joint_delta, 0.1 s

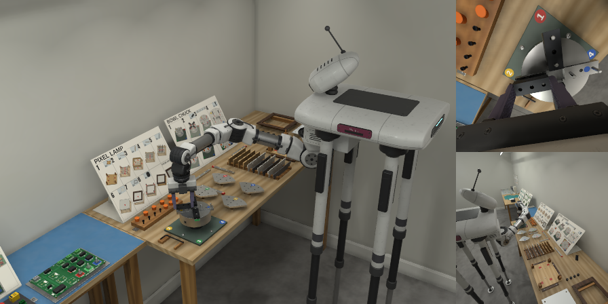R joints -26 109 -95 68 -71 92 139, 547 540 978, 0 0 -100, -72 -70 0, 59. Torso joints 581. Base. Camera -585 1829 2063, 51 -73 -45, -82 -57 -2

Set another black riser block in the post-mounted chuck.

R501495496505497493503490 B500500500
